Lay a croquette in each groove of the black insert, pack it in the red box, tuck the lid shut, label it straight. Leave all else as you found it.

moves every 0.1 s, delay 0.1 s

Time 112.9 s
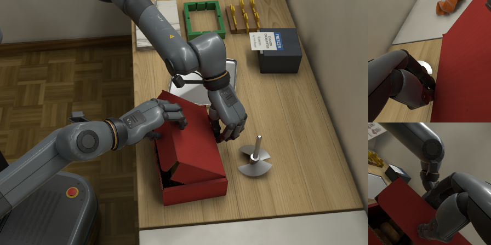C553 R485705399549581532568442545040t516518624i526574625m506574624r485574621e376685317 L516730410486599497431492572000t516459623i524448625m506450624r487449621e446677496

R508516501504500494500
R505517501t501503500
R501518500500500500500i500499499
R498519500498500504500
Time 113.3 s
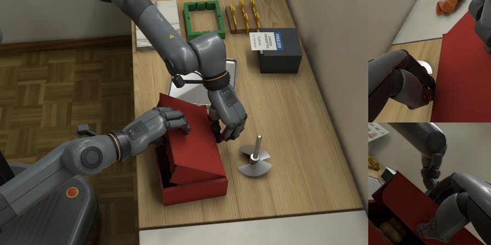C553 R487710399553577535565437543040t517519624i526575625m506574624r485574621e374693320 L516730410486599497431492572000t516459623i524448625m506450624r487449621e446677496

R496518500496500506500i500498499
R498511500497500504500i500499500r500498500
R500506500t499507499i500497500m500499500r500495500
hold
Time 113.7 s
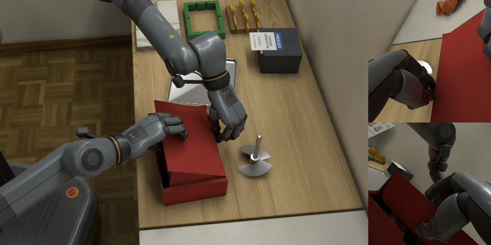C553 R485715399549581532568442545042t518517624i526577624m506574624r485573621e374692320 L516730410486599498431492572000t516459623i524448625m506450624r487449621e446677496

hold
R499507500499500502500t499505499i500497500r500499500
R497509500498500503500t500501500i500499500m500499500r500501500
R496506499495500507500t500499500i500501500m500501500r500502500e508481492
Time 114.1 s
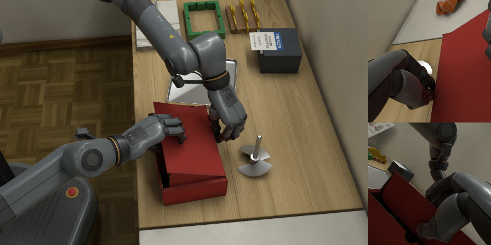C553 R484717399547582531569443545042t518518624i526576624m506575625r485569621e374691320 L516730410486599498431492572000t516459623i524448625m506450624r487449621e446677496

R495503499493500511500e515467488
R495503498492500513500t500499500i500501500r500502500e519462490
R495505498491500513500m500499500r500502500e519464493
R495505498491500514500t500496500i500503500m500501499r500505500
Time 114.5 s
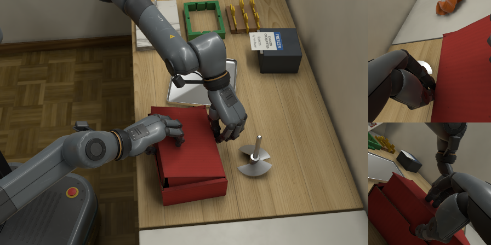C553 R482718398534591523576459550047t518515624i526579624m506579625r485572621e379681316 L516730410486599497431492572000t516459623i524448625m506450624r487449621e446677496

R495506498491500514500t499495500i501506500m500504499r499511500
R496508498492500511500i501507500m500504499
R498509499494500509500
R499510500
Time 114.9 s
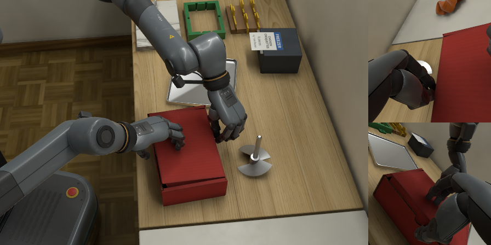C553 R480722397516598510582481553059t517511624i527586624m506586624r484582621e388668317 L516730410486599498431492572000t516459623i524448625m506450624r487449621e446677496

R499509500i500498500m500498500
R499508500i500497500m500498500
Ri500497500m500496500 Li500502500
R499502500500500501500t500501500
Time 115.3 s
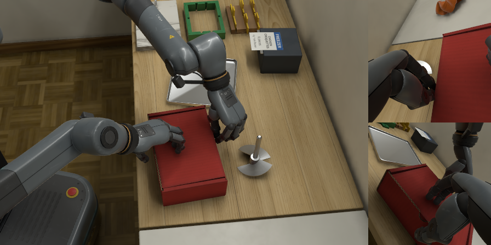C553 R479724397515598510582482554058t517510624i527584624m506586624r484583621e389669317 L516730410486599498431492572000t516459623i524448625m506450624r487449621e446677496

Rm500495501 Li500502499
Li500503499
R500501500m500494501 L501499500
R500496500i500499500 L503490500i500503499
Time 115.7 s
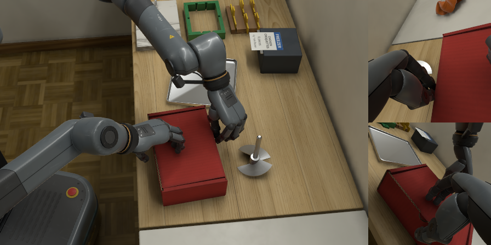C553 R479724397515598510582482554057t517511624i527583624m506585625r484583621e389669317 L516730410486599498431492572000t516459623i524448625m506450624r487449621e446677496

R500489499t500502500i500498501m500495500r500499500 L506479502
R501484498i500498500m500500499 L508474506500500499500t500502500i500498499m500496500r500496500e504486503
R502485498500499500500t500506499i500496500m500501499 L508476512499499498500t500510500i501489500m500487501r499489500e502487510
R505487495499497501500t500501500i500499500m500501500r500499500 L508484524498494494500t500514501i501485500m500481502r499484501
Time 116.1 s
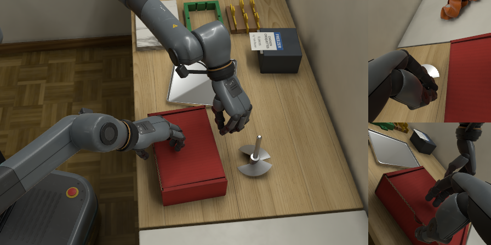C553 R480719397514599510582483554052t517513624i527581625m506581624r484582621e389665316 L519721412488599497430493571000t516462623i524446624m506446624r487445621e447672497

R508489491499495502500 L509493538497488490500t500513501i501486500m500486500r499488500
R512491486499492503500 L509499551496485486500r499492500
R516492480498489504500 L509502560496483483500
R521492472497485506500e513490507 L509504564496482482500
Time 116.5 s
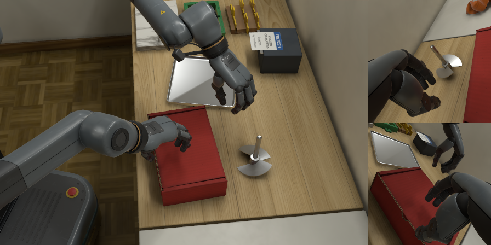C553 R483715392510599509577487562052t517513624i527581625m506581625r484581621e390659316 L523719429505600492419509558025t516474624i525433624m506432624r486433621e443674512

R524493467497481507500e520502513 L509505563495482483500
R526493466497480507500 L509506563495482483500
R526493466497481507500 L510506563495482482500
R524493468497482507500 L510506563495482482500
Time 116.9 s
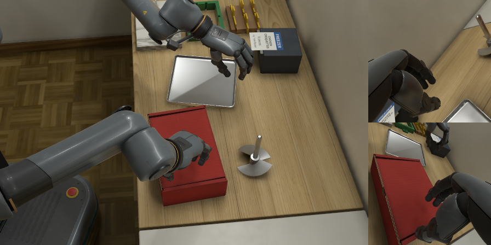C553 R494712377498600506559497581052t517513624i527581625m506581625r484581621e398658321 L528720457533594490412535533026t516474624i525432624m506432624r485431621e428681531

R522493470497485505500 L510506563496482483500
R520495473497488504500 L509506558496483484500
R517496476498490504500 L508506550497485486500e473530498
R513496481498492503500 L506505538498489489500
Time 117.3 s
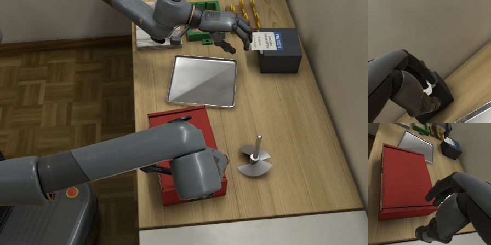C553 R504709364489599501537503593052t517513624i527581625m506581625r484581621e415657340 L533722484559581497419559507026t516475624i525432624m506432624r485431621e410696537

R509497486498494502500 L504504526498492493500
R504499492 L501503514
hold
hold
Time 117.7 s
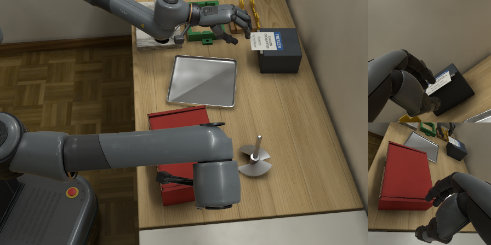C553 R506709361487599499532505595052t517513624i527581625m506581625r484581621e421655351 L534723492564577500423564500026t516475624i525432624m506432624r485431621e407701535

L500500499500500499500
hold
hold
L507502500
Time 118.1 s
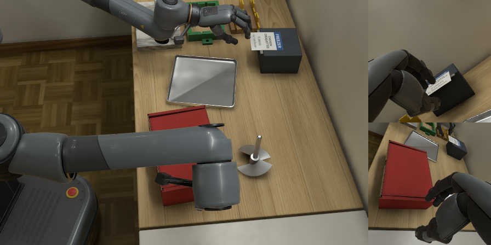C553 R506709361487599499532505594052t517513624i527581625m506581625r484581621e421655350 L534723492564577500423564500026t516475624i525432624m506432624r485431621e406701535

L515505499t500496500i500502500m500502500r500504500
L517506499t500493500i500504500m500505500r501506500
L515505500
L509502500t500494500i500504500m500505500r501506500
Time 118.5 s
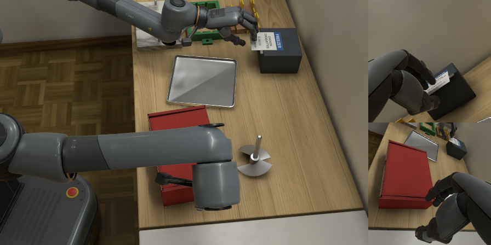C553 R506709361487599499533505594052t517513624i527581625m506581625r484581621e421655350 L541725491564577500423564500017t516469624i525436624m506436624r486436621e411702530

L504500500t500495500i500504500m500505500r501506500
Lt500495500i500504500m500505500r501506500
Lt500495500i500504500m500505500r501506500
L500500500t500495500i500504500m500505500r501506499
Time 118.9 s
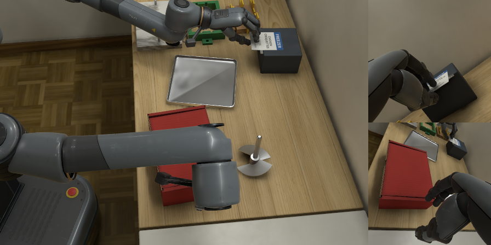C553 R506709361487599499533505594052t517513624i527581625m506581625r484581621e421655350 L542725491564577500423564500007t516464624i525440624m506441625r487443621e412702529

Lt500494500i500504500m500500499r500505499
Lt501499499i500504500m500499499
Li500505500r500501500
Lt501498499i500502500r500501500
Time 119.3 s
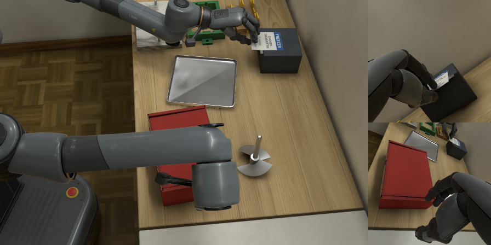C553 R506709361487599499533505594052t517513624i527581625m506581625r484581621e421655350 L542725491564576500424564500005t517464624i524444625m506441624r487447621e412703529

Lt500491498i500501499m500501500
L500499500t501487497i500501499m500502500
L500493500
L499488500t501490497i500503499r500502499
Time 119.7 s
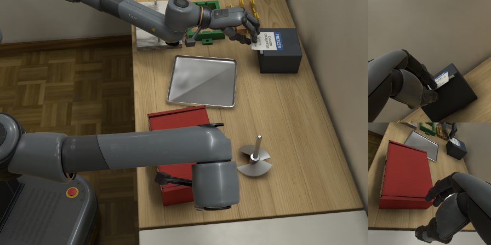C553 R506709361487599499532505594052t517513624i527581625m506581625r484581621e421655350 L541725491565576500424565500001t516461624i524444625m506442624r487446622e412702530

L497484500t501494498r500504498e501488512
L494479500i500505498r500502499
L489471500t500497499
L485467499m500502499
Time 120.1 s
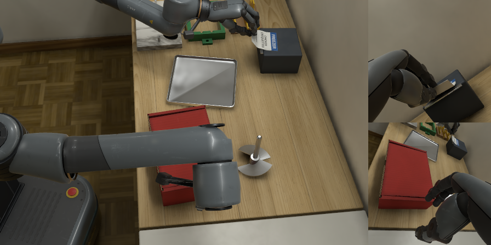C553 R506709361487599499532505594052t517513624i527581625m506581625r484581621e421655350 L540717492564576500424564500000t517457623i524444624m506442624r487449620e412698534

L484469494
L483474486500499500500
L480485471500497500500e503499498
L477495456501497500500
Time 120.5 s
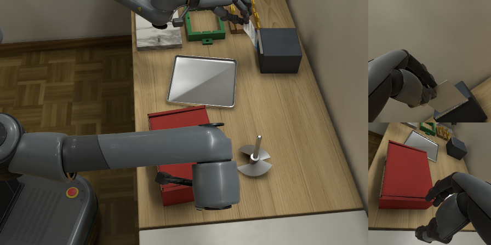C553 R506709361487599499532505594052t517513624i527581625m506581625r484581621e421655350 L533704487565576500424565499000t516457623i524444624m506442624r487448620e410693539

L477499449501497500500
L476499448500497500500
L476499449500497500500e512516474
L476499450500497499500e513514472
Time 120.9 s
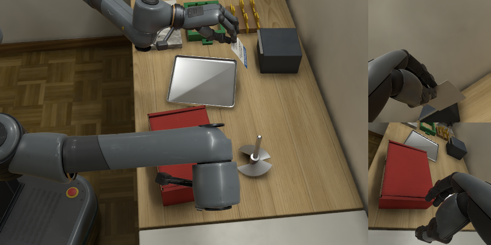C553 R506709361487599499533505594052t517513624i527581625m506581625r484581621e421655350 L521703463565576504424565495000t516457623i524444624m506442624r487448620e415700528

L476499450500497499500e513514467
L476499449500497500500e513514463
L477499449500497500500e513512460
L477499449500497500500e512510458
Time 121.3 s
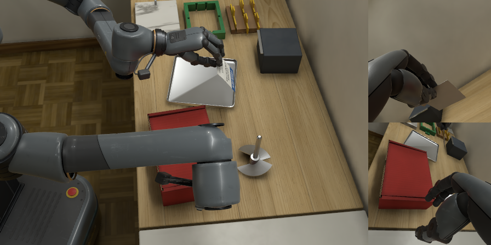C553 R506709361487599499533505594052t517513624i527581625m506581625r484581621e421655350 L511703440565575507425566491000t516457623i524444624m506442624r487448620e421706513

L476499450500497500500e510508456
L476499450501497500500e509505455
L476499450501498500500e507503455
L477499452500498500500e504501456
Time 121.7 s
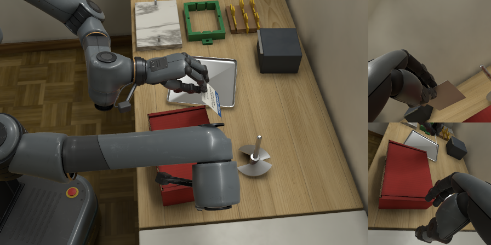C553 R506709361487599499532505594052t517513624i527581625m506581625r484581621e421655350 L502702421565575511426566489000t516457623i524444624m506442624r487448620e425709498

L480499458500498500500e502499461
L484499466500498500500e501497467
L488499475500498500500
L492499484m500503499
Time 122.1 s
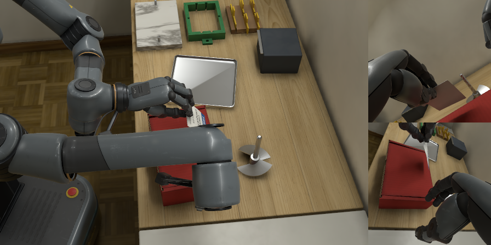C553 R506709361487599499533505594052t517513624i527581625m506581625r484581621e421655350 L493701403565574513427567486000t516457623i524444624m506442624r487448620e426708478

L496500492500499500500
hold
hold
hold
hold
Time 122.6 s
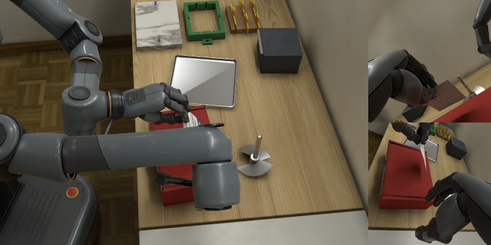C553 R506709361487599499533505594052t517513624i527581625m506581625r484581621e421655350 L492701401565574514427567485000t516457623i524444624m506443624r487448620e426708475

R500500506 L502510498498496498500
R499501513 L504519495497493497500
R498501516 L500519495498495495500
R497501519 L494515497500498494500
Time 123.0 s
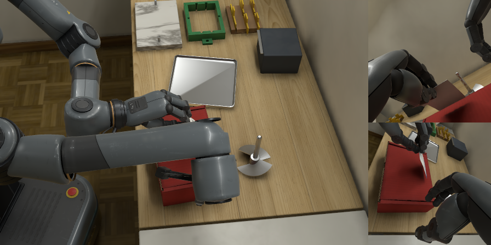C553 R506709364487599499532505594052t517513624i527581625m506581625r484581621e420656349 L493706400567573516430569479000t516457623i524444624m506443624r487448620e425708473

R495501526e495501489 L489514498501500492500
R493502532e496500490 L488514499501500491500
R493504537 L488516499502500491500
R492506540 L489517498502500492500
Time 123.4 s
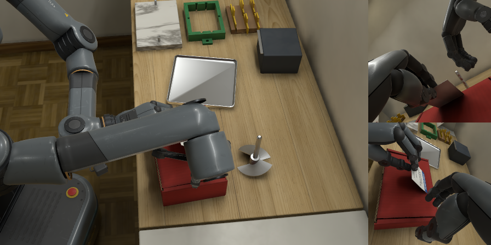C553 R503710376487599499532506594052t517513624i527581625m506581625r484581621e418656344 L489713399575564517439577480000t516457623i524444624m506443624r487448620e422710473

R492509539 L491516498502500492500
R493512536 L493514499501500493500
R495514529 L496511500
R497514520 L498507500
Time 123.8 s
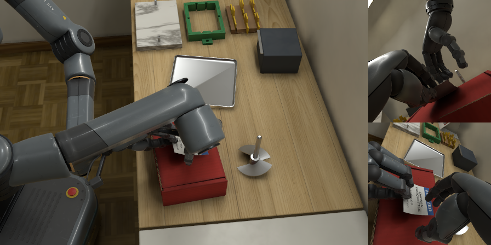C553 R500715394487599499533506594052t517513624i527581625m506581625r484581621e417660344 L485719398582555519448584481000t516457623i524444624m506443624r487448620e420712473

R498509510
hold
hold
hold
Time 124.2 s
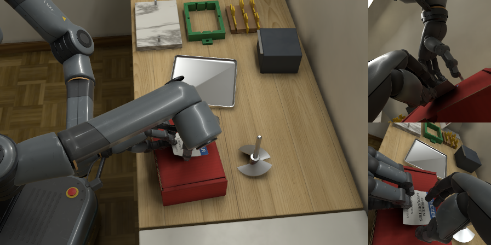C553 R499717396487599499533505594052t517513624i527581625m506581625r484581621e418661345 L485720398582555519448583481000t516457623i524444624m506443624r487448620e419712473

R498506500
R497512500e500502499
R497513499
R499510500500499500500
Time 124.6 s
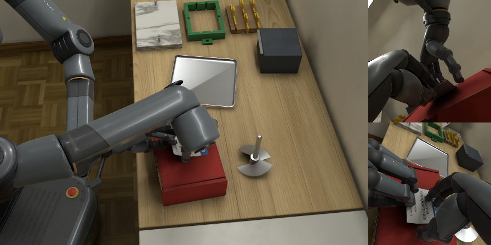C553 R499721396487599499533505594052t517513624i527581625m506581624r484581621e417662344 L485720398582555519448583481000t516457623i524444624m506443624r487448620e419712473

hold
R499507499
hold
Rm500503502
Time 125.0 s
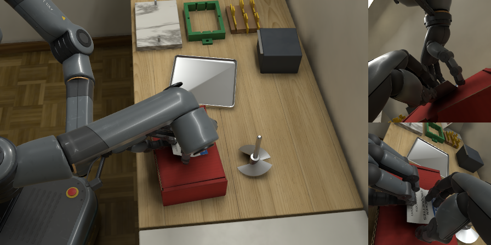C553 R499721396488599500532504595051t517513624i527581625m506579623r484581621e417663344 L485720398582555518448583481000t516457623i524444624m506443624r487448620e419712473

Lt501497499m500501499
Rm500504502 Lt500499500i500501500
Lt500501500i500499500m500499500
Lt500501500i500498500m500498500r500498500
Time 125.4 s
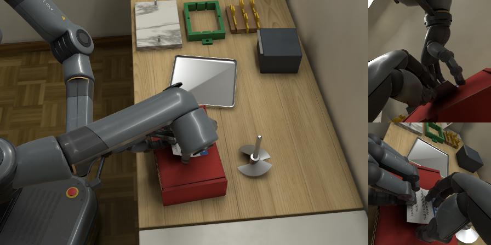C553 R499721396488599500532504595051t517513624i527581625m506579623r484581621e417663344 L485720398582555518448583481000t516458623i524444624m506443624r487448620e419712473

Rm500505503r500501501 Lt500502500i500498500r500497500
Lt500503500i500497500m500497500r500496500
Rm500506503 Lt500508500i501494500m500494500r499492500
Lt500511500m500495501r499491500
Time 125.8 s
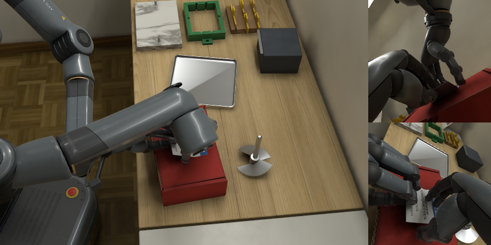C553 R499721396488599500532504595051t517513624i527581625m506580624r484581622e417663344 L485720398582555519448583481006t516462623i525441624m506439624r487444620e419712473

Lt501511500m500498501r499492501
Rm500506502 Lt501509500
Rm500507502r500500499
hold
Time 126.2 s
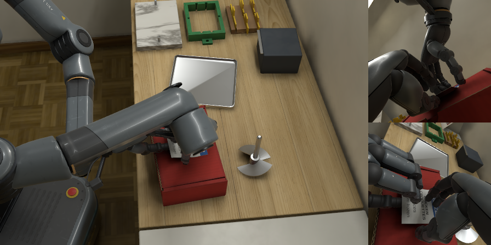C553 R499721396488599500532504595051t517513624i527581625m506580624r484581621e417663344 L485720398582555519448584481020t516473623i525437624m506437625r486436621e419712473

hold
Lt501500500i500500501
Rm500508503 Lt501498500
R500508500 Lt500496500
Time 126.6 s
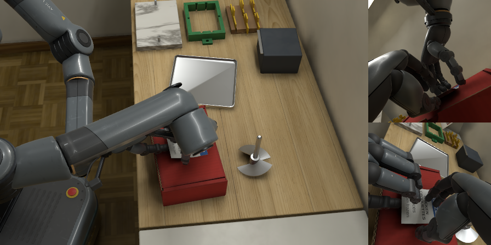C553 R499721396488599500532504595051t517513624i527581625m506580624r484581621e417663344 L484720398582555518448584481021t517474623i525437625m506437625r486436621e419712473

hold
Rm500508502
hold
Rm500509502 L502502500
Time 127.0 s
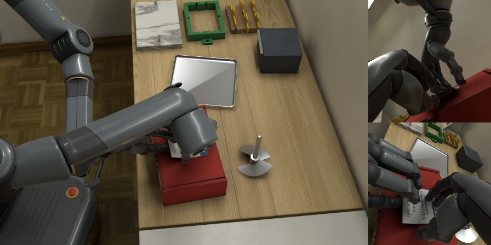C553 R499721396488599500532504595051t517513624i527581625m506580625r484581621e417663344 L484720398582555518448584481017t517471623i525437625m506437625r486436621e419712473

L503502500
hold
Rm500509502
L502501500
hold
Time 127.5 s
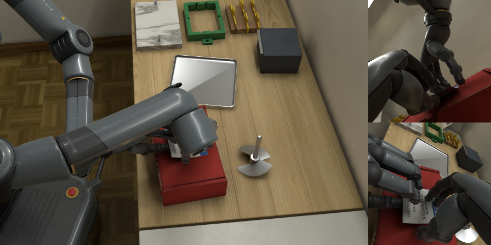C553 R499721396488599500532504595051t517513624i527581625m506580624r484581621e417663344 L485720398582555518448584481017t517470623i525437625m506437625r486436621e419712473

Rm500510502 L500501500
L496501499
L493501498
L492501498
Rm500510502 L490501498
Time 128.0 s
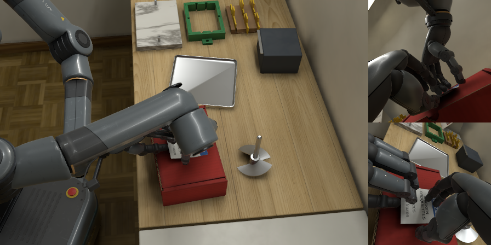C553 R499721396488599500532504595052t517513624i527581625m506581624r484581621e417663344 L482720398582555519448584481017t517470623i525437625m506437625r486436621e418713473

L486502497e498501498
L483502496
L484501496
Rm500511502 L488501497
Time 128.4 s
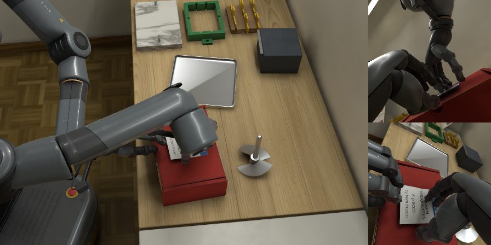C553 R499721396488599500532504595052t517513624i527581625m506581624r484581621e417663344 L476720396582555518448584481017t517470623i525437625m506437625r486436621e417713472

L495501499
hold
hold
R500505501 L495505501501502503500
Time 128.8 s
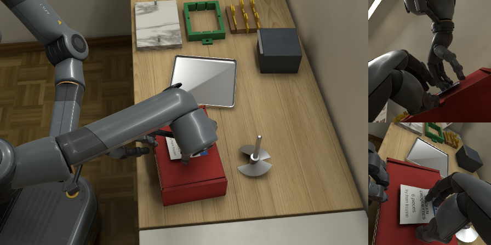C553 R499721396488599500532504595052t517513624i527581625m506581624r484581621e417663344 L473720396582555518448584481017t517470623i525437625m506437625r486436621e416714472

R500501501 L488510502502503505500
R501498502499500500500 L485513503502504506500
R503497502498500498500 L486514503502504507500
R504497502498500496500m500504502 L492518502500503509500
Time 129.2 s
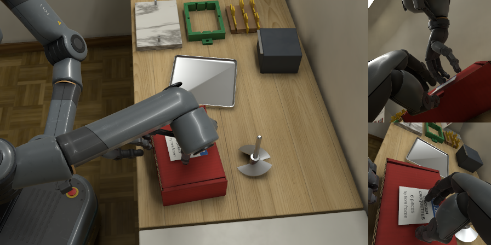C553 R499720396489599499532504595056t517513624i527581625m506589626r484581621e417662343 L467725396578560516441580486017t517470623i525437625m506437625r486436621e413717475

R504499502498500496500m500496500 L498521501499501510500
R503503501498499497500m500492499 L503517501499500508500
R502506501499499497500m500491498 L505511501499500505500
R501508501m500494498 L505506501
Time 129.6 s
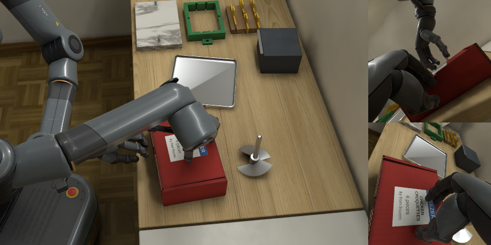C553 R501720397494600496532505595055t517513624i527581625m506587626r484581621e417662343 L466732397571569514432572486017t517470623i525437625m506437625r486436621e411718476

R499509499m500496499 L505503501500500501500
R496508497499500500500m500496500
R492507496498500499500
R487507494
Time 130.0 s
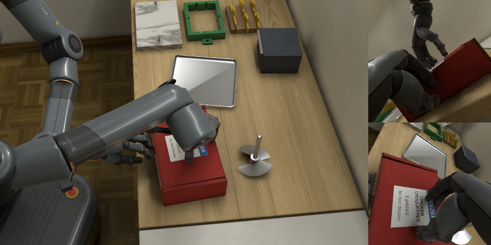C553 R500721397497600497532504595052t517513624i527581625m506582624r484581621e415663341 L468734397569571514431571486017t517470623i525437625m506437625r486436621e411718477

R483507494m500497501
R480507495499500502500 L500500500
R479507496e488497484
R478507495m500500501e489496485
